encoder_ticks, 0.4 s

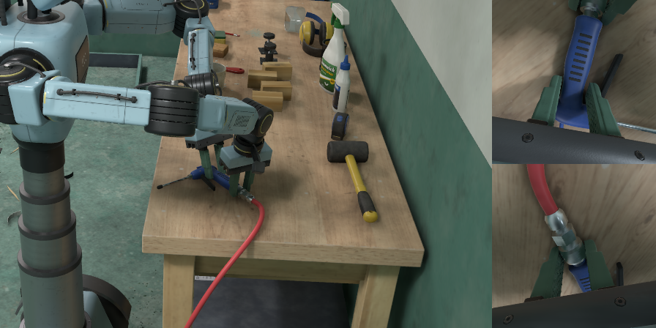R joints 97 20 -117 83 -71 62 -63, 479 -70 19, -8 14 -99, -87 -49 0, 26. L joints 89 23 -105 109 70 -60 43, 419 1 22, 22 -25 -94, -76 -65 0, 30. Torso joints 293. Camera 418 -1552 930, 4 87 -49, 100 -1 7
3153,2274,720,2998,1242,2755,1326,26,3056,2312,850,3289,2840,1360,2533,30,293

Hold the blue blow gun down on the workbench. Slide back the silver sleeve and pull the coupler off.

3148,2282,723,2977,1246,2764,1300,0,3055,2315,849,3294,2836,1360,2536,0,293
